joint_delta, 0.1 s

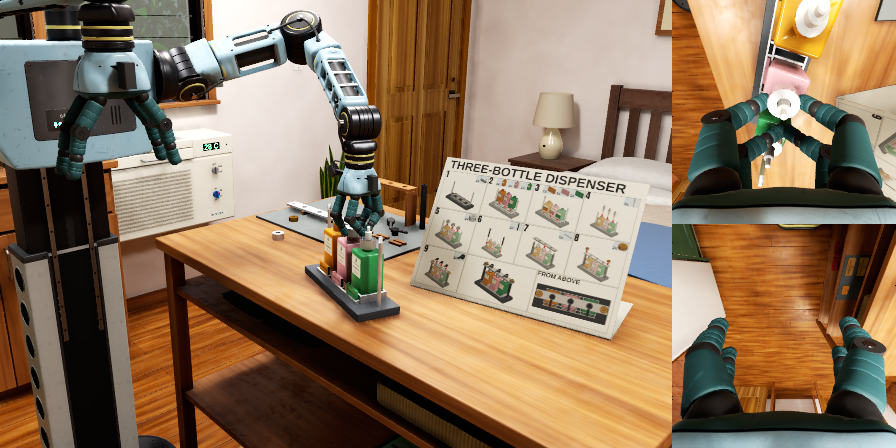R joints 115 21 -101 64 -69 98 133, 555 -125 383, 0 0 -100, 0 100 0, 112, tips 19 -66 131, 19 66 131, -19 66 131, -19 -66 131. L joints -47 120 20 98 -72 58 109, 454 404 146, 0 0 -100, 4 100 0, 24, tips 18 20 130, 19 -20 131, -19 -5 126, -19 4 126. Torso joints 795. Base. Camera 1315 -444 548, -70 64 -31, 67 74 1

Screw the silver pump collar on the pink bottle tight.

L489489525514476512264485t500470485i500544471m500526481r500474481 B500500500
